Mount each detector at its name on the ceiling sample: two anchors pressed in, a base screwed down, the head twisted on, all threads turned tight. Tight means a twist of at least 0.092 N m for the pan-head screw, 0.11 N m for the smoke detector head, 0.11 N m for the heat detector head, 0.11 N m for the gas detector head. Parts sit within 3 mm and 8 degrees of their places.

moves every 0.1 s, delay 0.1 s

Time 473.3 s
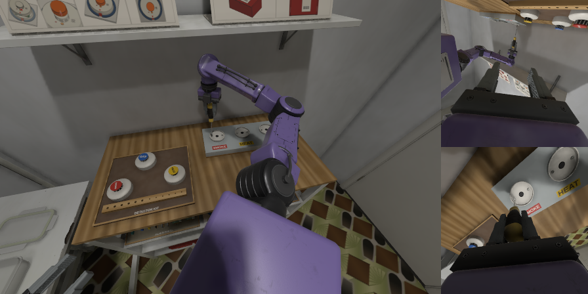C549 R487609401500600500599500485030e555573355 L416611255545506589411500545060e415579131 E438549

R498500499500435500500
R498500499500435500500
R498500498500439500500
R498501498500456500500
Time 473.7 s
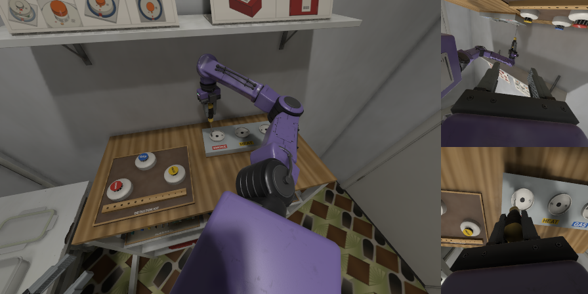C549 R487609401500600500582500557030e554573355 L416611255545506589411500545060e415579131 E438549

R499503499500479500500
R500503500500507500500
R501502501500528501500
R502502501499540501500
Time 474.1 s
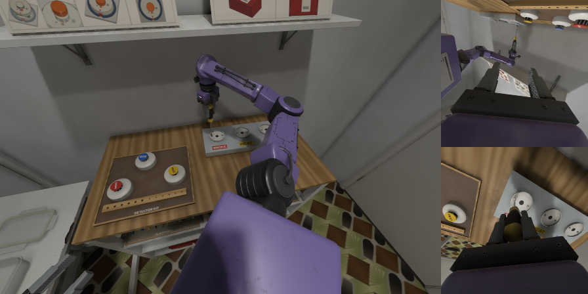C549 R486610401500600501568499573030e554573355 L416611255545506589411500545060e414579131 E438549

R502501501499545501500
R502501501499546500500
R502501500500545500500
R501501500500532500500
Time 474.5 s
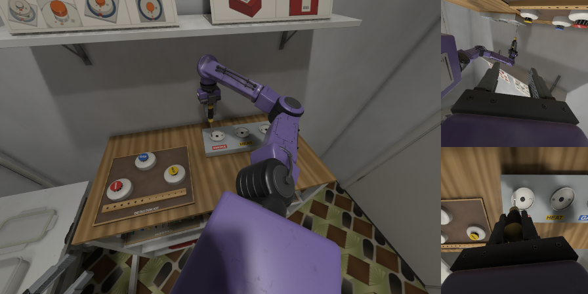C549 R487610401500600500595500531030e554573355 L416611255545506589411500545060e414579131 E438549

hold
R500501500499506500500
hold
hold
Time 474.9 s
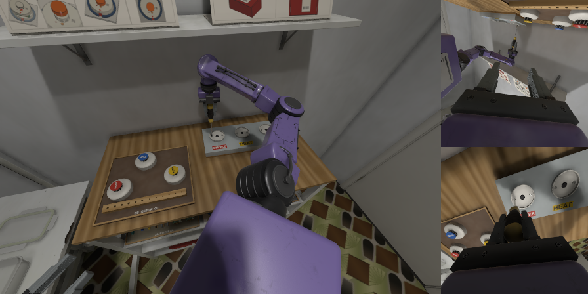C549 R487610401500600500600500510030e555573355 L416611255545506589411500545060e414579131 E438549

hold
R501501500500521500500
R502501500500542500500
R502501499499559500500
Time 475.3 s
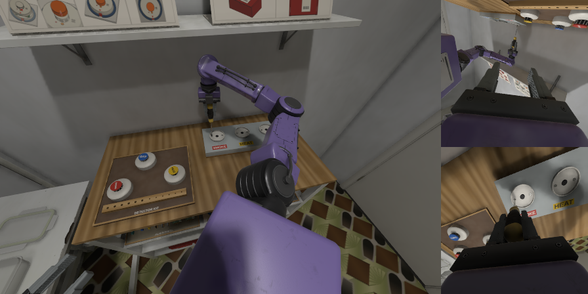C549 R487610401500600500600500499030e555573355 L416611255545506589411500545060e414579131 E438549

R503501499499564500500
R502501499499565500500
R502501498499566500500
R502501497500566500500
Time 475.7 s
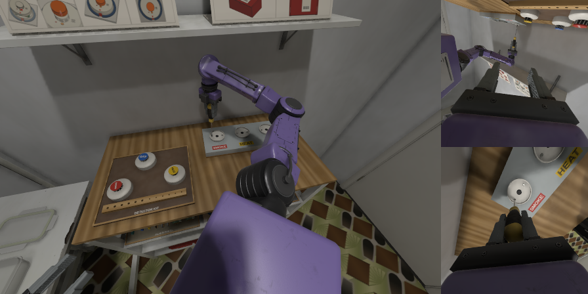C549 R488610401500600500574500432030e555574354 L416611255545506589411500545060e414579131 E438549

R501501497500566500500
R501501497499566500500
R500501498499566500500
R500501498499566500500
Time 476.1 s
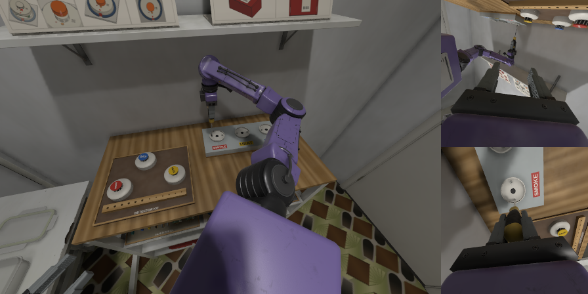C549 R488610400500600501506501400030e556574354 L416611255545506589411500545060e414579131 E438549

R499501497499565500500
R499501497500565500500
R498501497500566500500
R498501498499566500500
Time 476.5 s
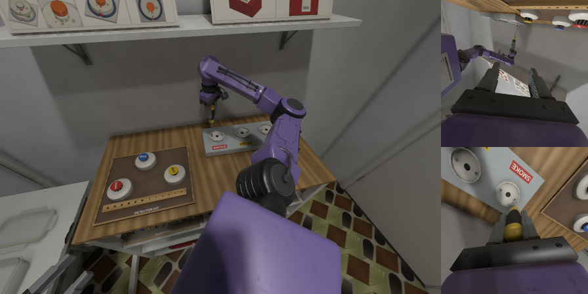C549 R488610399500600500436500423030e556574354 L416611255545506589411500545060e415579131 E438549

R498501499499566500500
R498501499499566501500
R498501499500566500500
R497501499500566500500
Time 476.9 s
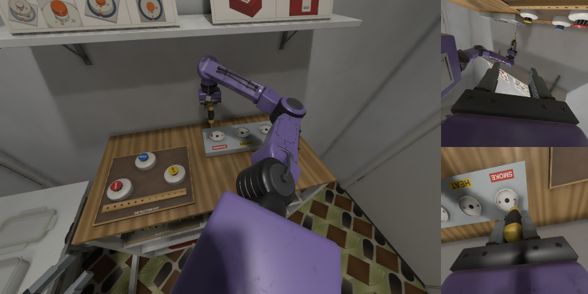C549 R488610399500600500401500489030e556574354 L416611255545506589411500545060e415579131 E438549

R497501500499565500500
R497501501499566500500
R498501501499561500500
R499500501
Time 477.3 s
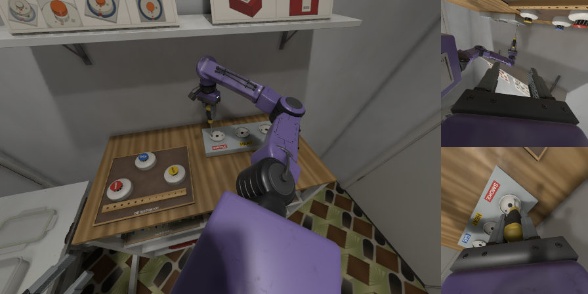C549 R486610399500600500420500560030e556573354 L416611255545506589411501545060e415579131 E438549

R500498500500511501500
R501498499500478500500
R502498498500455500500
R502499498500441500500
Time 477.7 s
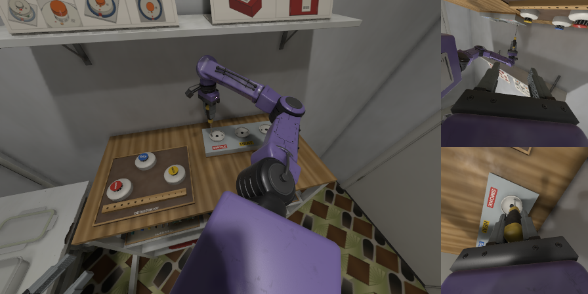C549 R486610399500600500426500568030e555573354 L416611255545506589411501545060e415579131 E438549

R503499499500436500500
R503499500500435500500
R503499500500435500500
R502500500500435500500
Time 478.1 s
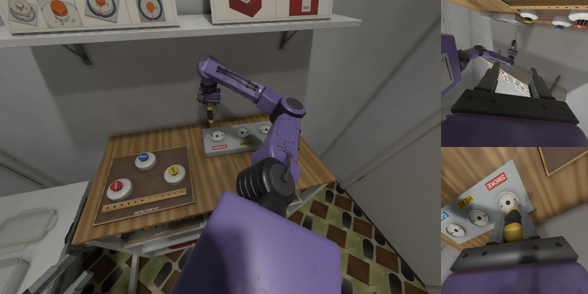C549 R487610399500600500400500502030e556574354 L416611255545506589411500545060e415579131 E438549

R502500501500435500500
R502499501500435500500
R502499502500435500500
R501499502501435500500
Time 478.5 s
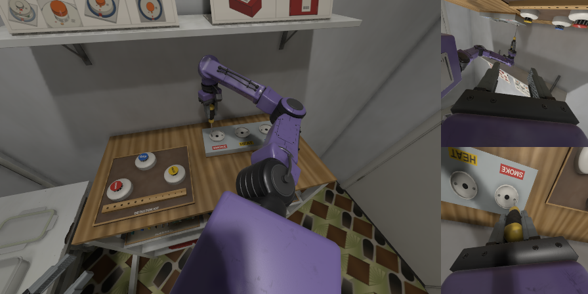C549 R488610399500600500426499433030e556574354 L416611255545506589411500545060e415579131 E438549

R501500503501435500500
R501500503501435500500
R500500502500435500500
R500500502500435500500
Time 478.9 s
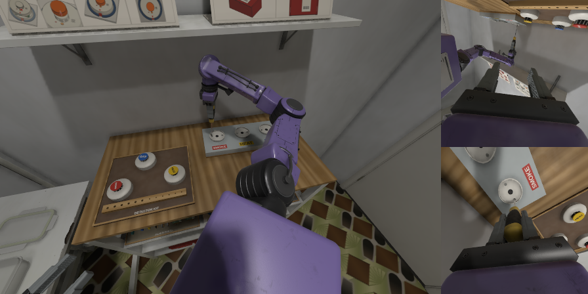C549 R488610400500600500492500400030e556574354 L416611255545506589411500545060e415579131 E438549

R499499502500435500500
R499499502501435500500
R498499502501435500500
R498500501501435500500
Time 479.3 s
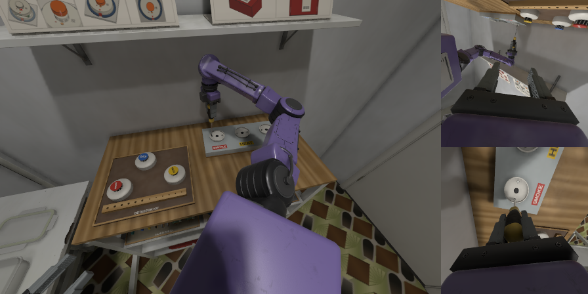C549 R488610401500600500562500422030e556574354 L416611255545506589411500545060e415579131 E438549

R497500501500435500500
R497500501500435500500
R497500500500435500500
R498499500500435500500
